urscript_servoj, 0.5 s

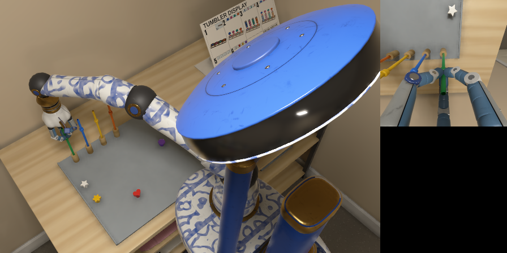R joints -20 59 21 43 -18 79 -23, 616 297 1022, 0 1 -100, 54 84 1, 2, tips 0 -9 146, 8 4 146, -8 5 146. Torso joints 593. Base. Camera -295 452 2084, 48 -38 -79, -64 -77 -2
servoj([-0.3554, 1.0307, 0.3662, 0.7581, -0.3128, 1.3863, -0.3939])
rq_move(251)
set_thumb([0.000, -0.009, 0.146])
set_index([0.008, 0.004, 0.146])
set_middle([-0.008, 0.005, 0.146])
set_torso([0.593])
set_base([0.000, 0.000, 0.0000])

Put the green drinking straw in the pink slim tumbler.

servoj([-0.3610, 0.9850, 0.3688, 0.6781, -0.3009, 1.5062, -0.4121])
rq_move(252)
set_thumb([0.000, 0.003, 0.139])
set_index([-0.010, -0.006, 0.134])
set_middle([0.010, -0.006, 0.134])
